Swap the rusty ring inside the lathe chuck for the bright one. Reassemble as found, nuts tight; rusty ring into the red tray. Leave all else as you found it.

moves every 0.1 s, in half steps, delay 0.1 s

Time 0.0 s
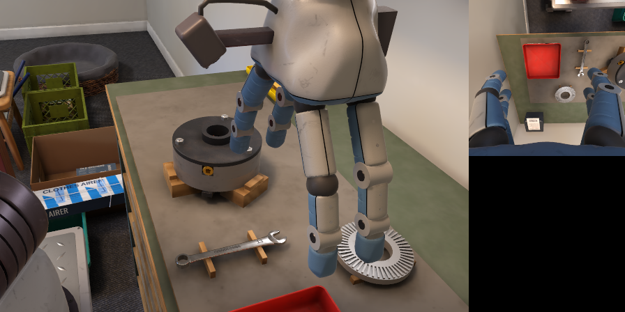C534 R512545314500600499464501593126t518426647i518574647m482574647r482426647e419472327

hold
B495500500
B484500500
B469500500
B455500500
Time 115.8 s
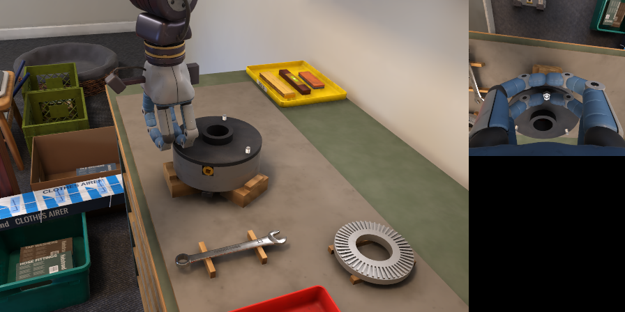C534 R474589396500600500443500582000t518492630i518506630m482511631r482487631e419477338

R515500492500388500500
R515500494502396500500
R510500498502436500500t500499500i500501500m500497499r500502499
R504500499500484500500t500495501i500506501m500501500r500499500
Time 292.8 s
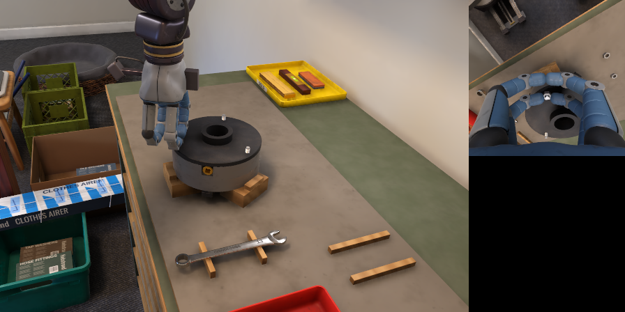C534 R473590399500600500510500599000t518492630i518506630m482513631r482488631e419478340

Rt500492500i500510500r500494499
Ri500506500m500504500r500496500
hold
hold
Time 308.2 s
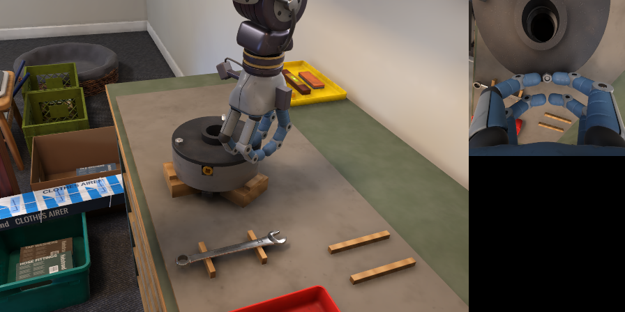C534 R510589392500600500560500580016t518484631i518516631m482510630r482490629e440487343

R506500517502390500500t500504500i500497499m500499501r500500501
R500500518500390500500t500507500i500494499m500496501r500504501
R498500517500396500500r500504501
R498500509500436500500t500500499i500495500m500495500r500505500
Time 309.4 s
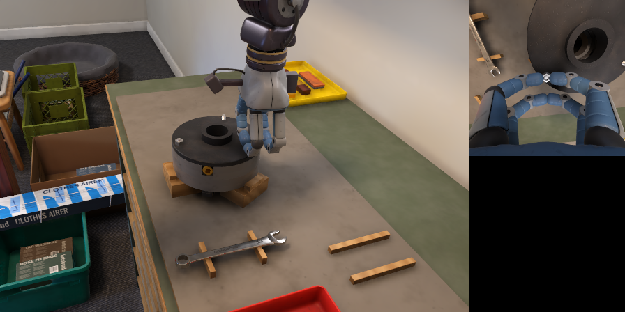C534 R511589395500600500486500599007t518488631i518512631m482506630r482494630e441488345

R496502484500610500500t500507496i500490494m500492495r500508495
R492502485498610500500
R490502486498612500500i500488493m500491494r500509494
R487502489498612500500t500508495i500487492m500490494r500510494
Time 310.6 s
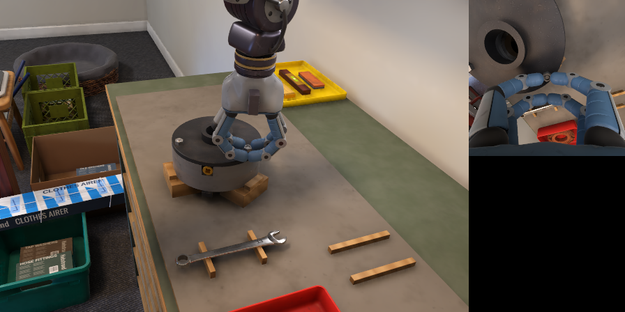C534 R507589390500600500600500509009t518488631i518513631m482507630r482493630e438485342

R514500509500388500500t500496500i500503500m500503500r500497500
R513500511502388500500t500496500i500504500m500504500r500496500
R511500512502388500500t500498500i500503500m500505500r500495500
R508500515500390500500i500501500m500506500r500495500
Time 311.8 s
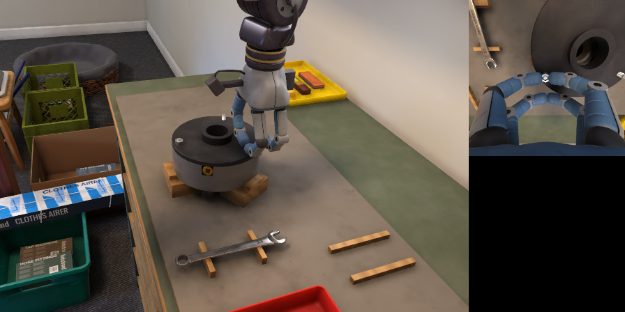C534 R511589396500600500462500592008t519487631i518510631m482507632r482493632e441489346

Rt499506498i500495497m500494496r500505496
Ri500493497
Rt500506498i500492496m500493497r500506497
R500502500500508500500t500506497i500491495m500493496r500507496
R501502494500546500500t500507496i500490494m500492495r500508495
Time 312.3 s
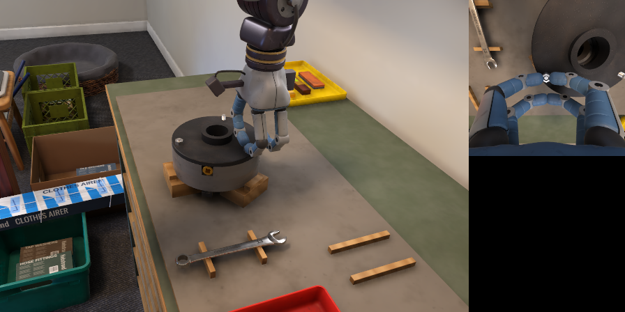C534 R511589396500600500462500593007t518488631i518511631m482506630r482494630e441489346

R503502487500588500500
R500502484500608500500t500508495i500488493m500491494r500509494
R496502482500612498500
R492502483498612500500t500509495i500486492m500489493r500511494
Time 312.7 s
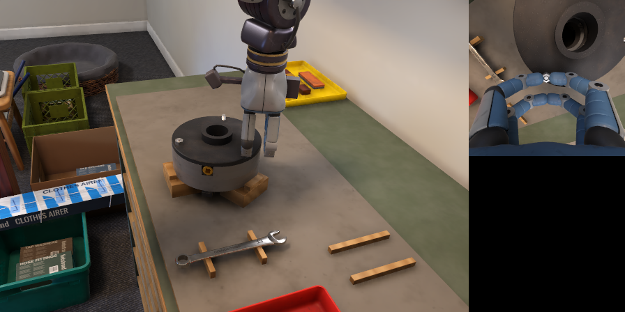C534 R511589394500600500516500599007t518488631i518511631m482505630r482494630e441488344

R490502486498612500500
R487502489498610500500
R483502490500610500500
R482502494500612500500
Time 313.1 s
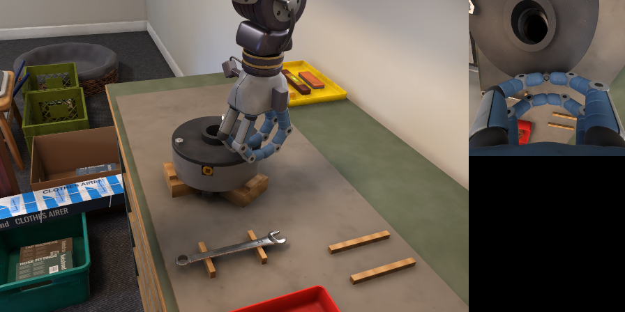C534 R510589391500600500585500553007t518488631i518512631m482505630r482494630e439486343

R483502496498604500500t500506496i500488494m500491495r500509495
R489502498498564500500t500502499i500495498m500497498r500503498
R496502499500514500500t500499500i500499500m500501500r500499500
R504502499500456500500i500501500
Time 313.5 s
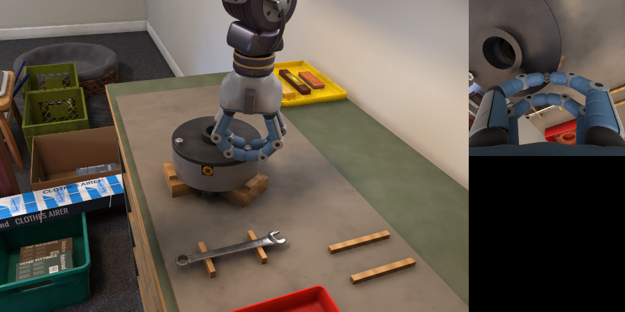C534 R507589390500600500599500487007t518489631i518512631m482506630r482494630e437485342

R512502499500412500500t500498500m500501500r500499500
R515502505500392500500t500498500i500501500m500501500r500499500
R514502509500388500500t500496500i500503500m500503500r500497500
R513500511500388500500t500496500i500505500m500507500r500493500
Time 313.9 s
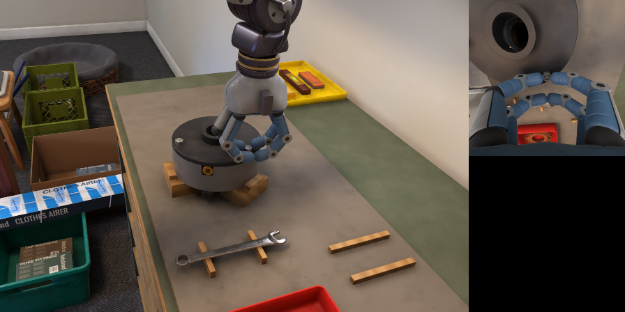C534 R509589390500600500592500539011t518487631i518514631m482507631r482492630e439486342

R511500512500388500500t500498500i500504499m500507500
R508500515500390500500i500501499
R504500516500390500500t500504499i500497499m500497500r500502500
R502500516502388500500t500507500i500495500m500495500r500505500
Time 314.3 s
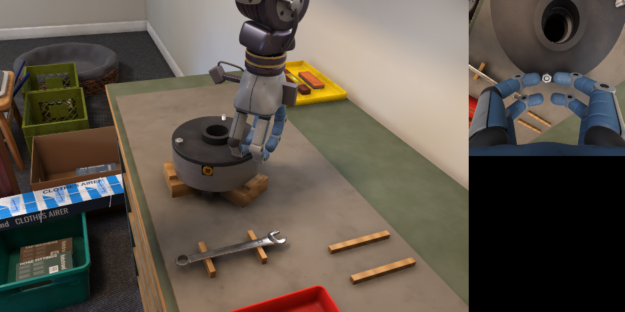C534 R511589393500600500533500595017t518484631i518517631m482514631r482486630e441488344

R500500516502396500500i500495500
R498500511500436500500t500502500i500495500m500495500r500505500
R499502504500476500500t500499499i500495500m500495500r500505500
Ri500495500m500495500r500505500
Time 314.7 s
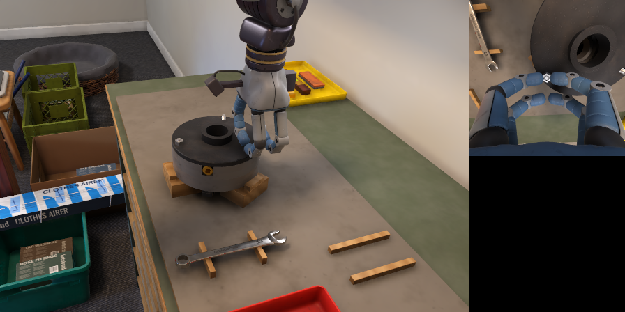C534 R511589396500600500464500593008t518488631i518512631m482509631r482491630e441488345

Rt500502499i500498499m500498499r500502499
Rt500505498i500495497m500496497r500504497
R501502498500508500500i500495496m500495495r500505495
R502502493500548500500t500506497i500492495m500493495r500507496
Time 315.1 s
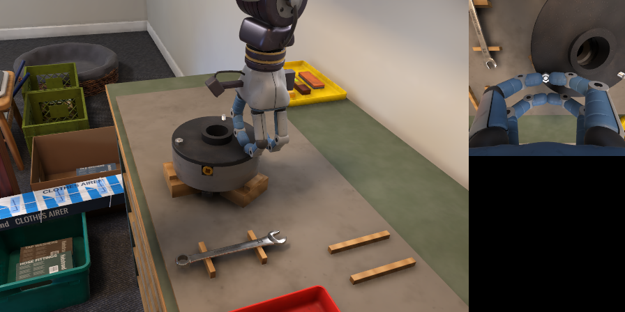C534 R511589396500600500462500593007t518488631i518511631m482506631r482493630e441488346

R501502487500590500500t500507497i500491495m500493496r500507496
R498502484498608500500i500490494m500492496r500507496
R496502484498610500500t500507496i500489493m500491495r500508495
R492502485500610500500t500507496i500487493r500509495
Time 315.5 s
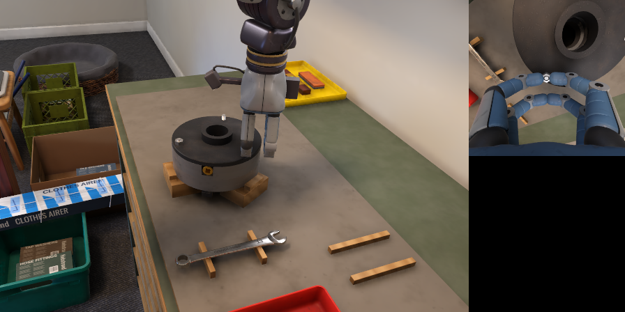C534 R511589393500600500517500599007t518489631i518512631m482506630r482494629e441488344

R488502486500612500500t500508495i500487492m500490494r500510494
R487502489498612500500
R486502491498610500500i500485491m500489493
R482502494498610500500
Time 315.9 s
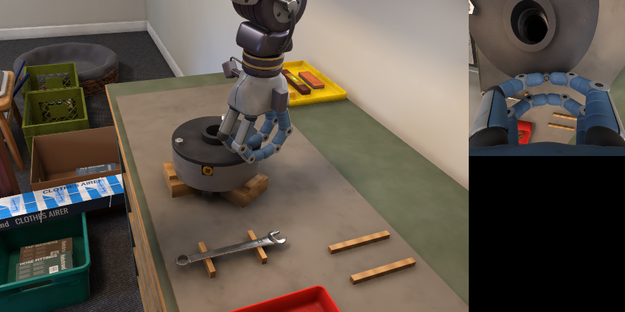C534 R509589391500600500585500553007t518489631i518512631m482506630r482494629e439486343

R483502496500602500500t500506496i500489494m500492495r500508495
R487502499500564500500t500502499i500496498m500497498r500503498
R496502499498514500500t500499500i500501500m500501500r500499500
R504502499498456500500
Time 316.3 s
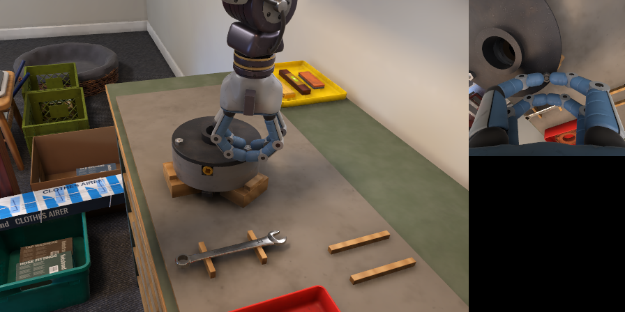C534 R507589390500600501599500487007t518489631i518512631m482506630r482494629e437485342

R511502502500412500500t500498500i500501500m500501500r500499500
R515500505502392500500t500498500i500501500m500501500r500499500
R514500507500388500500t500496500i500503500m500503500r500497500
R513500509500388500500i500504500m500504500r500496500
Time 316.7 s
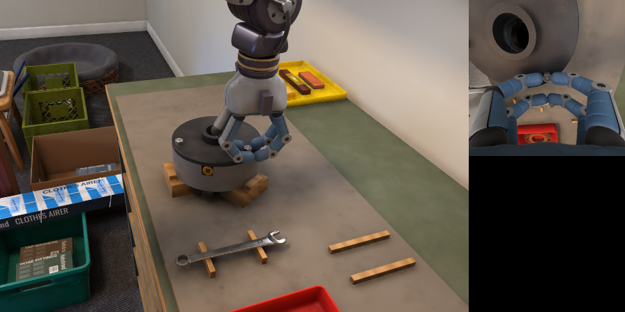C534 R509589390500600500592500539011t518487631i518514631m482507630r482492630e439486342

R512500514500390500500t500498500i500503500m500506500r500494500
R508500515502390500500i500500499m500506501
R504500516502390500500t500504500i500498500m500498501r500501501
R502500516500390500500t500507500i500495500r500504501
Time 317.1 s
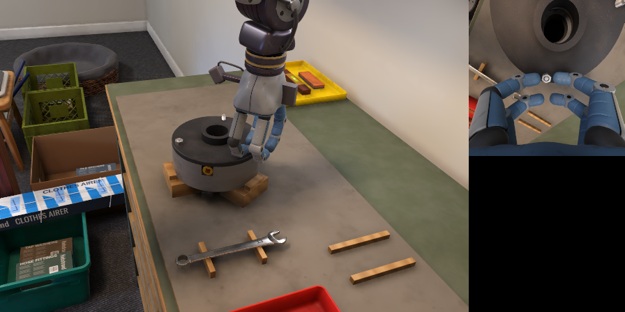C534 R511589393500600500532500595017t518484631i518517631m482513630r482487630e441488344

R500500516500396500500i500495500m500495500
R498500511500434500500t501500500i500495500m500494500r500505500
R499502504500476500500t500499500i500495500m500495500r500505500
R500502502i500495500m500496500r500505500
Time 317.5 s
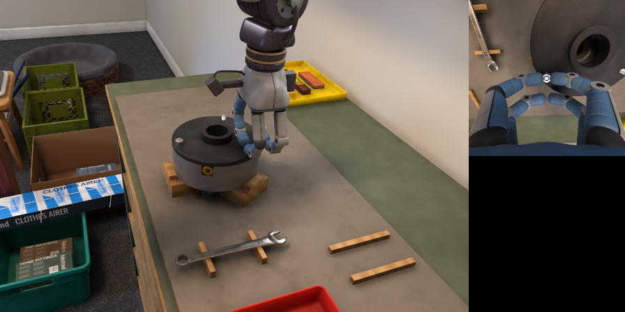C534 R511589396500600500464500593008t518488631i518512631m482508631r482491631e441489346

Rt500501499i500498499m500498498r500502499
Rt500504498i500495497m500495496r500505497
Rr500504496
Rt500505498i500494497m500494497r500505497
Rt500506497i500493496m500493496r500506496
R500502498500508500500i500492495
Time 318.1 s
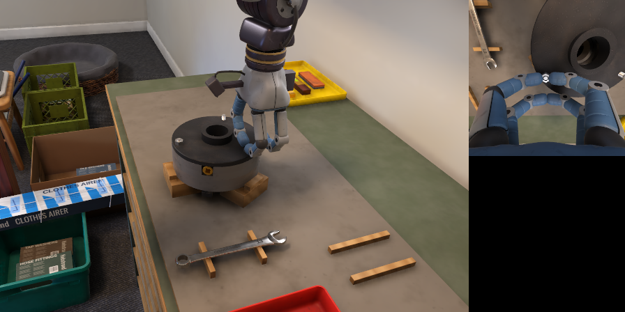C534 R511589396500600500463500593007t518487631i518511631m482506630r482494630e441489346

R502502491500546500500t500507497i500491495m500492496r500507496
R503502485500588500500i500490494m500491495r500508495
R500502484500608500500
R496502482500610500500t500507496i500487493m500490494r500510494
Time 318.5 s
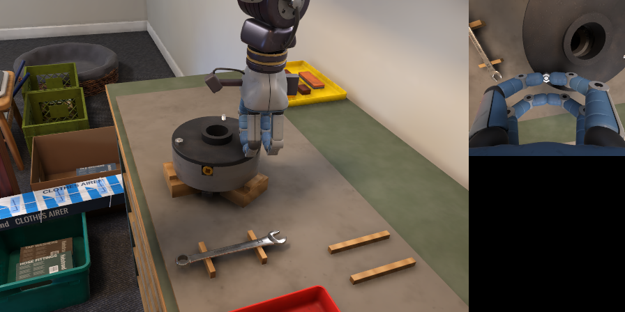C534 R511589394500600500496500600007t518488631i518511631m482505630r482494630e441488345

R492502483500610500500
R490502486498610500500t500508495i500486492m500488493r500511493
R487502487498610500500
R485502489498612500500
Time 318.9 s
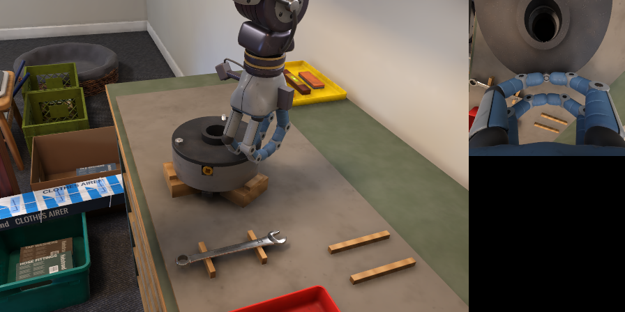C534 R510589391500600501572500570007t518488631i518511631m482505630r482494630e440487343

R482502494498612500500
R483502496498602500500t500506497i500489494m500491495r500509495
R489502498500564500500t500502499i500496498m500497498r500503498
R495502497500514500500t500499500i500501500m500501500r500499500
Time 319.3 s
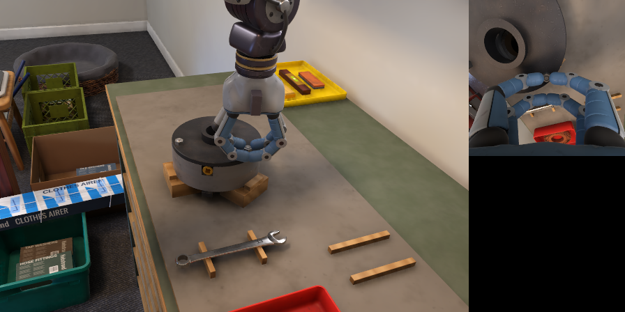C534 R507589390500600500600500495007t519488631i518512631m482505630r482494630e438485342

R504502499500456500500
R513502501500412500500t500498500i500501500m500501500r500499500
R515502505500392500500t500498500i500501500m500501500r500499500
R514500507500388500500t500497500i500503500m500503500r500497500
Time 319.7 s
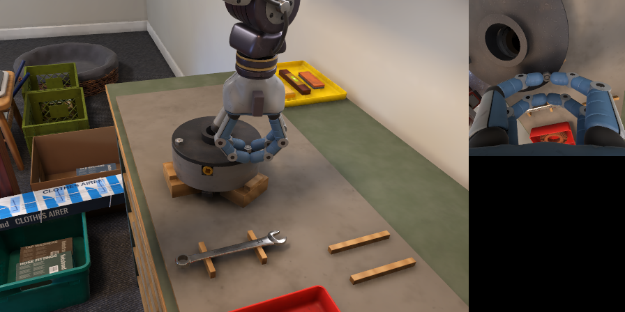C534 R508589390500600500598500519010t519487631i518513631m482507631r482492630e438486342

R513500511500388500500t500496500i500505500m500506500r500494500
R511500512500390500500t500498500i500504500m500508500r500494500
R508500515502390500500i500501500
R504500518502388500500t500504499i500497499m500497500r500502500
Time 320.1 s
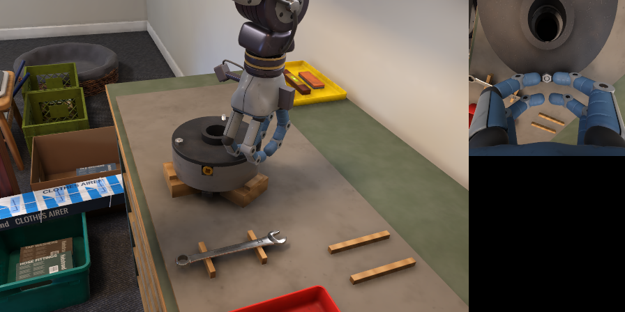C534 R511590392500600500551500586018t519484631i518517631m482511631r482487630e441487344

R502500518501388498500t500507500i500494499r500505500
R499500515500398498500
R498500509500436500500t500499500i500495500m500495500r500505500
R499502504500476500500t500498499i500495500m500495500r500505500
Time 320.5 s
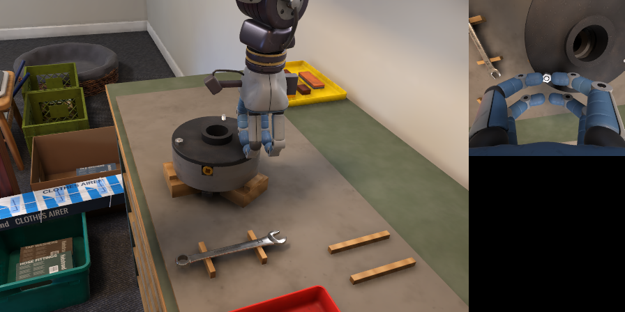C534 R511589395500600500473500596009t519488631i518513630m482509631r482490630e441488345

Ri500495500r500505500
R500500500500500500500t500502499i500498498m500498498r500502498
Rt500504499i500496497m500496497r500504497
R501502498500508500500m500496496
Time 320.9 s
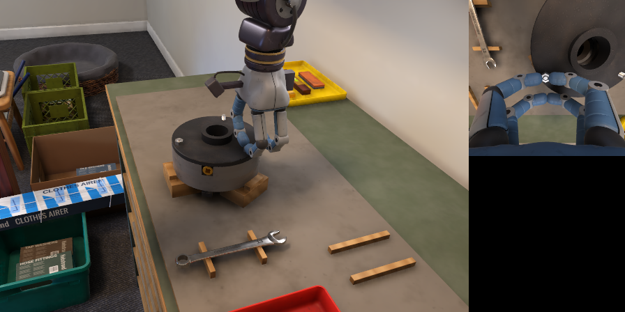C534 R511589396500600500462500593008t519487630i518510631m482506631r482493631e441488346

R502502491500548500500t500505498i500493497m500494497r500505497
R503502485500590500500t500505498i500492496m500494497r500506497
R500502484500608500500t500506497i500491495m500493496r500507496
R496502482500610500500i500490495m500492496
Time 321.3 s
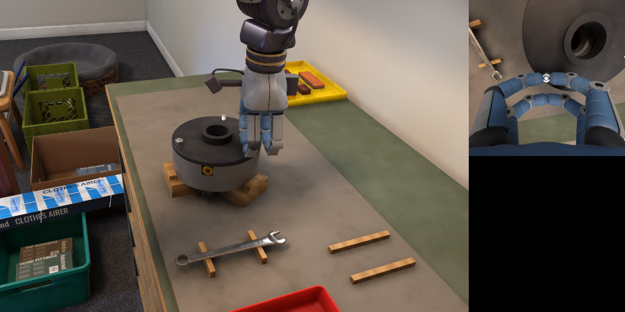C534 R512589394500600500496500600007t519488630i518511631m482505630r482494630e441488345

R492502483500612500500t500507496i500489494m500492495r500508495
R488502486498612500500
R487502489499610502500t500508496i500487493m500490494r500510494
R484502492500610500500
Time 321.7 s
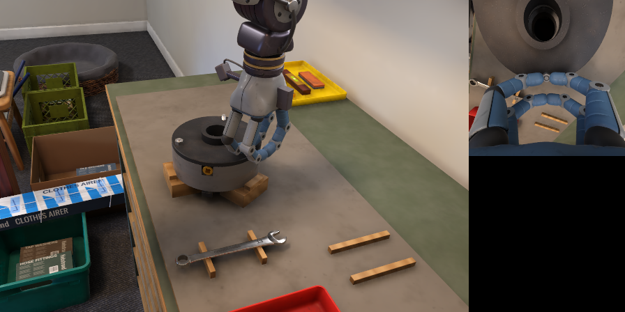C534 R510589391500600500572500569007t519488630i518512631m482505630r482494630e440487343

R482502494500610500500t500508495i500486492m500489493r500511493
R483502496498604500500t500506496i500489494m500492495r500508495
R489502498498564500500t500502499i500496499m500497499r500503499
R496502499500514500500t500499500i500499500m500501500r500499500
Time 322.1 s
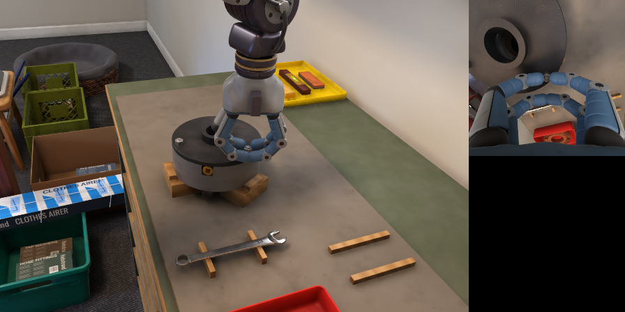C534 R507589390500600500600500495007t519489631i518512631m482505630r482494630e437485342

R504502499500456500500i500501500
R511502502500412500500t500498500
R515502505500392500500t500498500i500501500m500501500r500499500
R514500507500388500500t500496500i500503500m500503500r500497500
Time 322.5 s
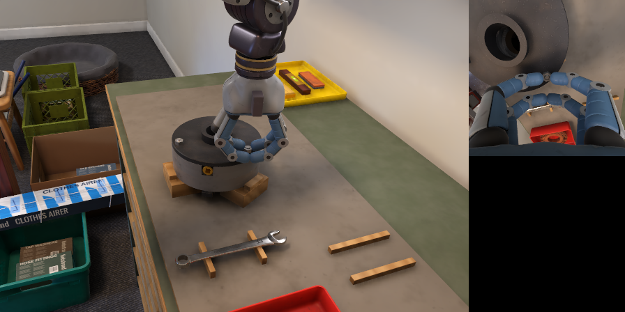C534 R508590390500600500598499519010t519488631i518513631m482507630r482492630e438485342

R513500511500388500500i500505500m500504500r500496500
R512500514500388500500t500498500m500504500r500496500
R508500515500390500500i500501500m500506500r500495500
R504500516500390500500t500504500i500497500m500498501r500501501
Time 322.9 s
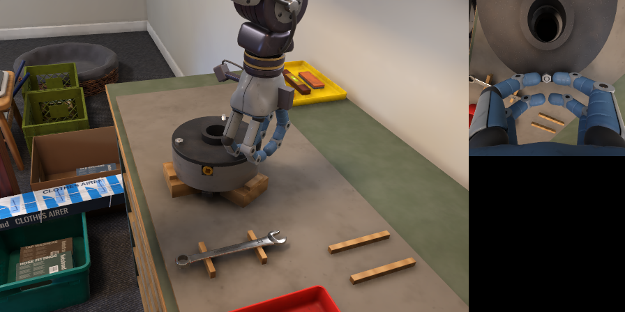C534 R511590392500600500551500586017t519484631i518517631m482510630r482489630e441487344

R502500516502388500500t500507500i500494500m500496501r500504501
R500500516502396500500
R498500511500436500500t499500500i500494500m500494500r500505500
R499502504500476500500t500499499i500494499r500505499
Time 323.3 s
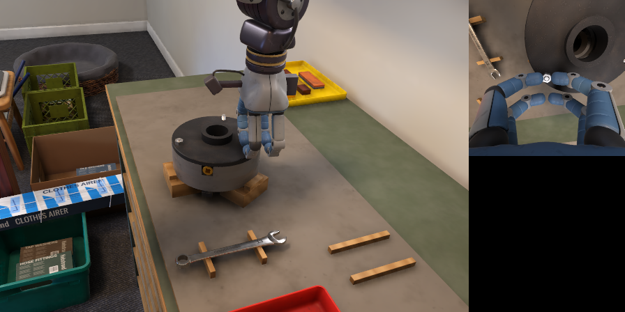C534 R511589395500600500472500596009t519488631i518513631m482509631r482490631e441488345

Ri500494499
Rt500502499i500497498m500497498r500503498
Rt500505498i500495497m500494496r500505497
hold
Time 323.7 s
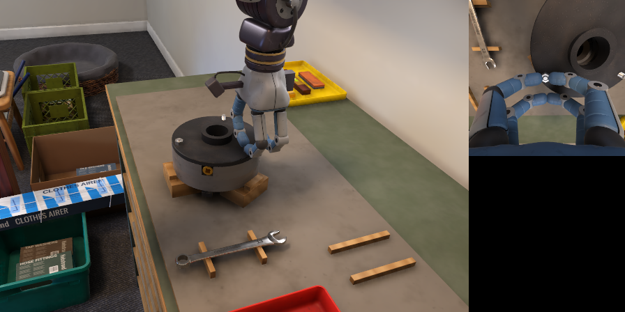C534 R511589396500600500462500593007t518487631i518510631m482506631r482493631e441489346

Rt500505498i500493496m500493496r500506496
Rt500506498i500492496m500493496r500507496
R500502500500508500500t500506497i500491495m500492495r500508496
R502502493500546500500i500490494r500508495
R503502487500588500500t500507496i500489494m500491494r500509495
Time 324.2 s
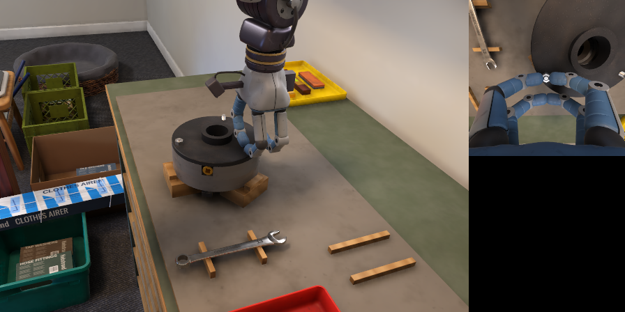C534 R511589396500600500465500594007t518488631i518511631m482505631r482493630e441489346

R500502484498608500500i500488493m500490494r500510494
R498502482498612500500
R494502483500612498500t500508496i500486492m500489493r500511494
R490502486500610498500
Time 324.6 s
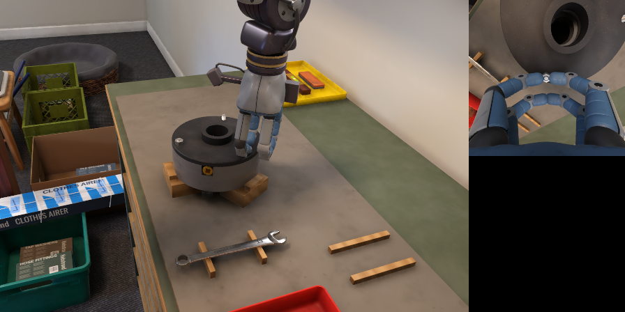C534 R511589393500600500537500593007t518488631i518511631m482505630r482494630e441488344

R487502487498610500500
R485502489499612502500
R482502494500612500500
R483502496500602500500t500506496i500489493m500491494r500509495
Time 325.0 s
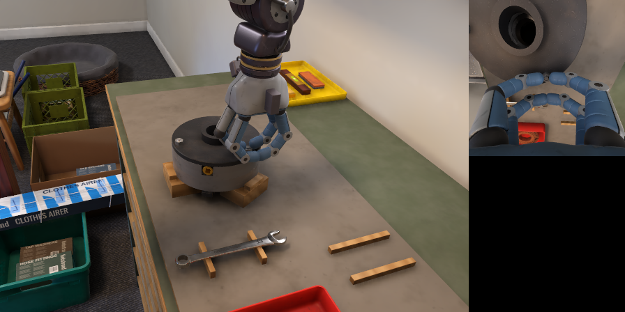C534 R509589390500600500594500534007t518488631i518511631m482505630r482494630e439486342

R489502496500564500500t500502499i500496498m500497498r500503498
R496502499498514500500t500499500i500501500m500500501r500500501
R504502499498456500500m500501500r500499500
R513502501500412500500t500498500i500501500
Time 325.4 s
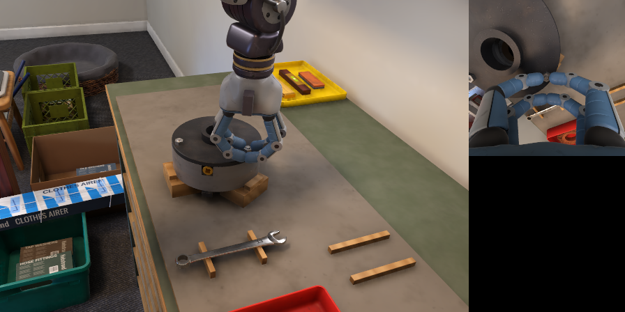C534 R507589390500600500599500487007t518488631i518512631m482506631r482493630e437485342

R515502505500392500500t500498500i500501500m500501499r500499499
R514500507500388500500t500496500i500503500m500502499r500497499
R513500511500390500500t500496500i500505500m500506500r500493500
R511500512500390500500t500498500m500508500
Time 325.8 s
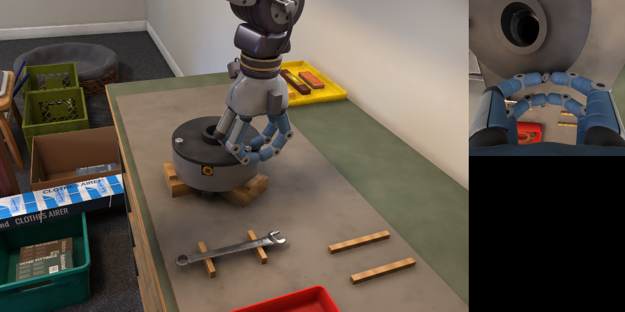C534 R510590391500600500582500558012t518486631i518514631m482507631r482492630e439486343

R508500515500388500500t500501500i500501500
R504498516502388500500t500505499i500497499m500497500r500502500
R500500518502390500500t500507499i500494499m500495500r500505500
R500500516500398500500t500506500i500494499
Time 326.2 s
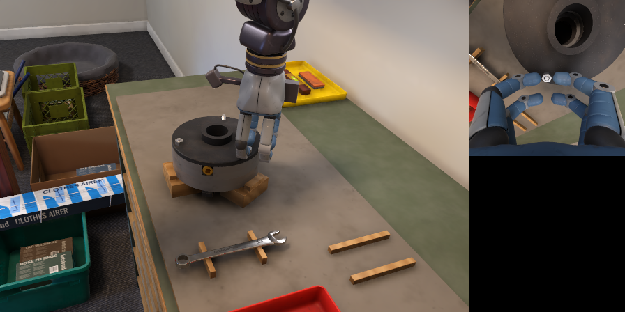C534 R511590394500600500512500599015t518485631i518517631m482514631r482486630e441488345

R498500511500436500500t500499500i500495500m500495500r500505500
R499502504500476500500t500499499i500495500m500495500r500505500
Rt500499499i500501500r500505500
R502502500500500500500t500502499i500498498m500498498r500501499
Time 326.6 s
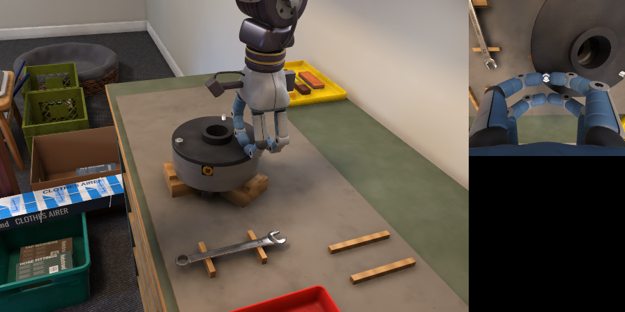C534 R511589396500600500463500593008t518487631i518511631m482507631r482492630e441489346

R502500500500500500500t500505498i500493496m500494496r500505496
R500500498500508500500i500494497m500495496
R500500492500548500500i500493497m500495497
R501500485500590500500t500505498i500492496m500495497r500505497
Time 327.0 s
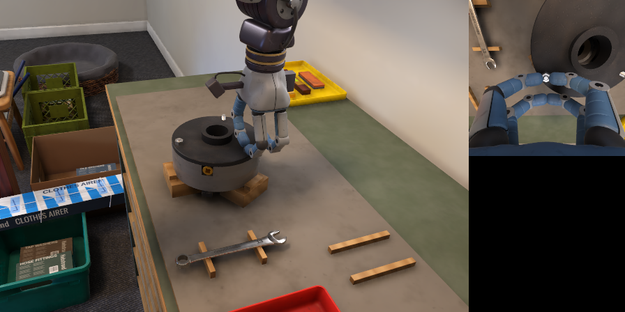C534 R511590396500600500464500593007t518488630i518511631m482506630r482493629e441489346

R500502484500608500500t500506497i500491495m500494496r500506497
R496502482500612500500i500490495m500493496r500507497
R492502483498612500500
R488502486498612500500t500507496i500488493m500492495r500508495
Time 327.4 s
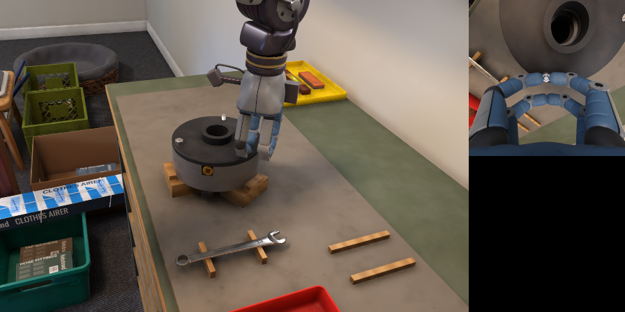C534 R511590393500600500537499593007t518488631i518511631m482505629r482494629e441488344

R485502489500612500500
R484502492500610500500t500508495i500487492m500490494r500510494
R482502494500610502500
R483502498500604500500t500506496i500489494m500492495r500508495
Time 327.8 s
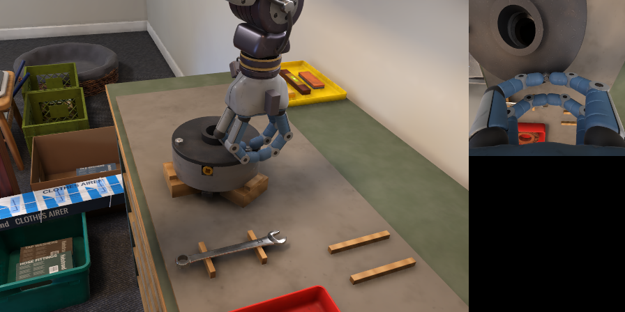C534 R509590390501600500594499534007t518488631i518512631m482506630r482494629e439486342

R487502499498564500500t500502499i500496499m500497499r500503499
R496500499498514500500t500499500i500501500m500501500r500499500
R504502499500456500500
R511502502500412500500t500498500i500501500r500499500
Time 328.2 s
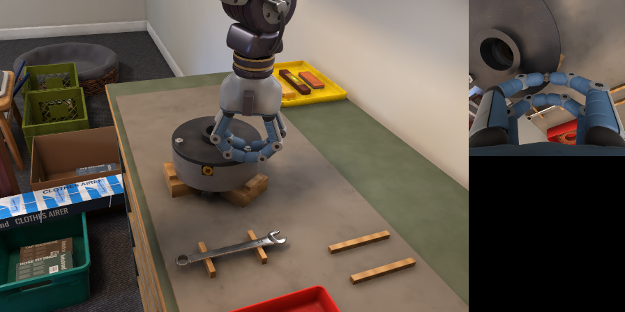C534 R507590390500600500599500487008t518488630i518512631m482506630r482493630e437485342

R515500505500392500500t500498500i500501500m500501500r500499500
R514500509500388500500t500496500i500503500m500503500r500497500
R513500511500388500500i500504500m500504500r500496500
R511502512500390500500t500499500i500503500m500505500r500495500
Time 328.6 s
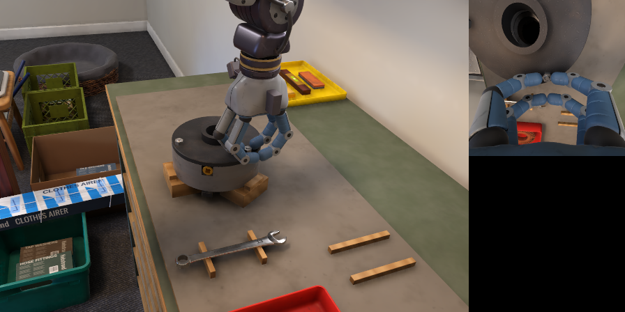C534 R510590391500600500582500558012t518486631i518514631m482508630r482492630e439486343

R510500514500390500500i500500499m500506500r500495500
R506500517500390500500t500504500i500497500m500498501r500501501
R500500516500388500500t500507500i500495500m500496501r500504501
R497500515500396500500i500495500
